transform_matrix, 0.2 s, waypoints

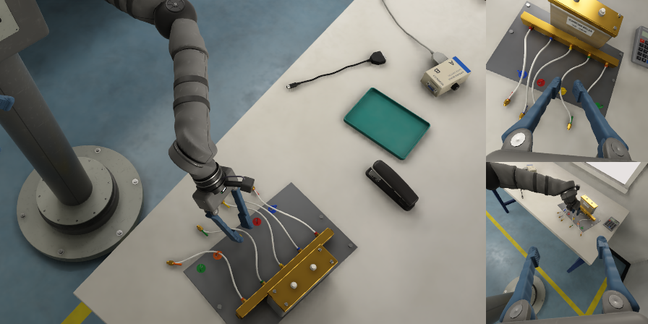R 425 -91 367, 58 55 -61, 80 -53 28, 124. L 801 179 72, 56 5 -83, 22 -97 9, 26. Camera 1066 -107 1133, -33 34 -88, 69 73 3
right matrix: 0.170 0.798 0.578 0.425 0.647 -0.533 0.545 -0.091 0.743 0.281 -0.607 0.367; gripper: 0.124
left matrix: 0.802 0.220 0.555 0.801 0.234 -0.971 0.047 0.179 0.550 0.093 -0.830 0.072; gripper: 0.026

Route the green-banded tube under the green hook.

right matrix: 0.170 0.798 0.579 0.425 0.647 -0.533 0.545 -0.091 0.743 0.282 -0.607 0.367
left matrix: 0.792 0.260 0.552 0.804 0.272 -0.960 0.061 0.194 0.546 0.102 -0.832 0.048
